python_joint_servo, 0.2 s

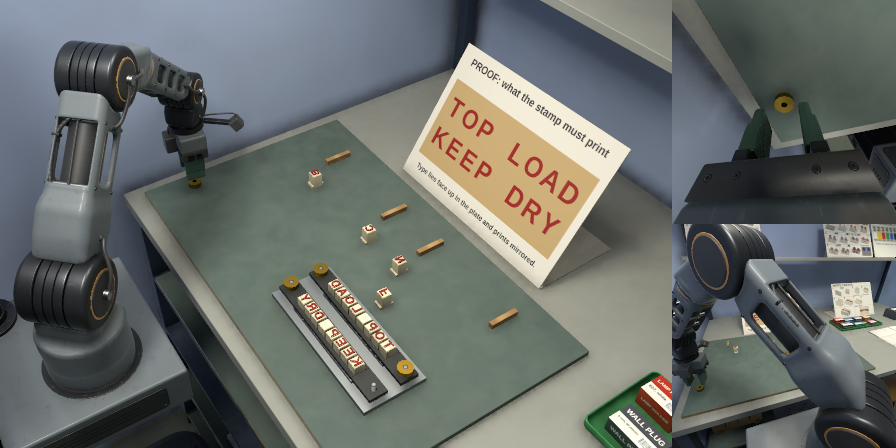R joints -46 38 94 1 48 54, 401 358 65, -1 0 -100, -15 -99 0, 36. Torso joints 504. Base. Camera -12 -851 1070, 39 62 -69, 84 -54 0
arm.servo_j([-0.806, 0.663, 1.644, 0.012, 0.836, 0.946])
arm.gripper.move(0.036)
torso.move(0.504)
base.move(0.000, 0.000, 0.000)

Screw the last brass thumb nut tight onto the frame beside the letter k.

arm.servo_j([-0.809, 0.688, 1.650, 0.003, 0.795, 0.929])
